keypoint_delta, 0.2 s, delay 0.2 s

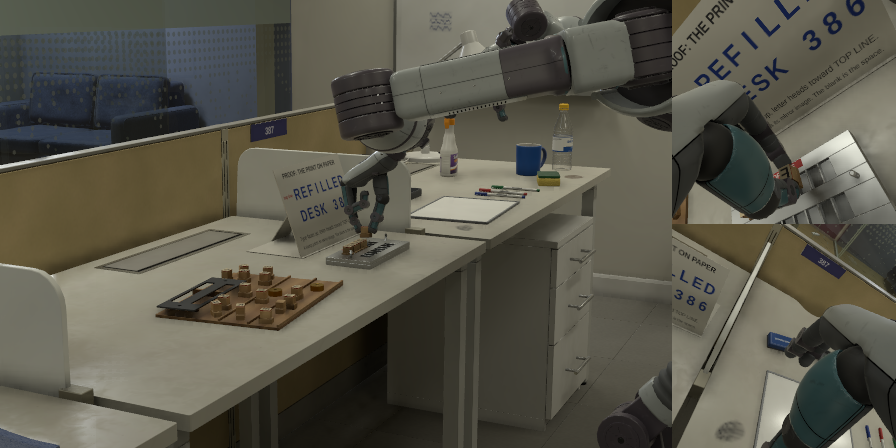R 331 268 2579, 0 100 0, -81 0 59, 119, tips 21 -14 152, 30 130 154, 6 130 155. L 63 492 2349, 1 98 -19, 93 -8 -36, 3, tips 22 -42 153, 24 -75 155, 9 -55 79. Base. Camera 555, 0 20 98, 100 0 0

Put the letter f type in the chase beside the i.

R500500500i500500500 L501511498495500502503499499t502486496i502513496m500500500 B500500500
